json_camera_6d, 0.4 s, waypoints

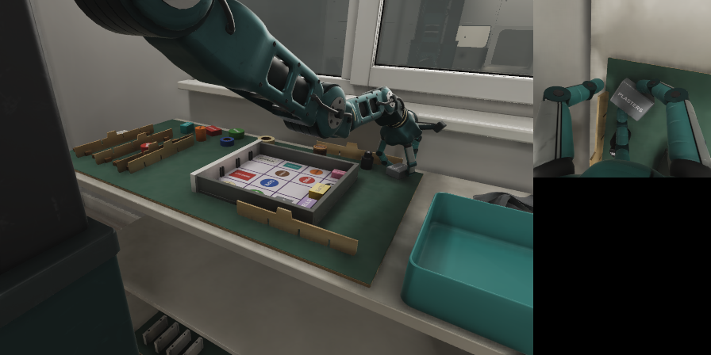R 378 -37 927, 30 75 59, -77 56 -31, 53, tips 0 -39 152, 28 16 154, -28 16 153. Base. Camera 407, 1 -90 -43
{"arm": {"position": [0.378, -0.037, 0.927], "rotation": [0.565, 0.359, -0.743, -0.766, 0.561, -0.312], "gripper": 0.053, "thumb": [0.000, -0.039, 0.152], "index": [0.028, 0.016, 0.154], "middle": [-0.028, 0.016, 0.153]}, "base": [0.000, 0.000, 0.000]}

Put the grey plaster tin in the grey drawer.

{"arm": {"position": [0.373, -0.088, 0.901], "rotation": [0.565, 0.370, -0.737, -0.769, 0.559, -0.309], "gripper": 0.037, "thumb": [0.000, -0.039, 0.152], "index": [0.022, 0.013, 0.152], "middle": [-0.021, 0.012, 0.151]}, "base": [0.000, 0.000, 0.000]}
